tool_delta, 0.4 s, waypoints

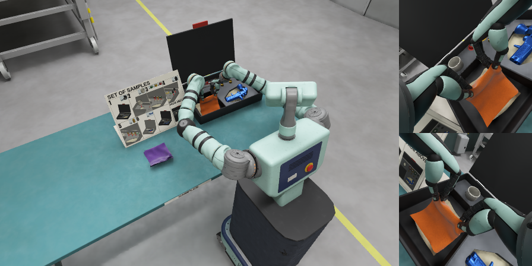R 86 1076 1264, -6 95 -31, -67 19 71, 0, tips 14 35 103, 17 47 105, 3 46 104. L 15 1075 1224, 29 95 -10, 28 -18 -94, 1, tips 11 -33 105, 16 -44 106, 4 -49 104. Base. Camera 1180, 0 75 66, 100 0 0

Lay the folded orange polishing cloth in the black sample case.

R490524514494499499500t501514494i499490496m500497499 L491476514506499501499t504478491i500517493m500503499 B500500500
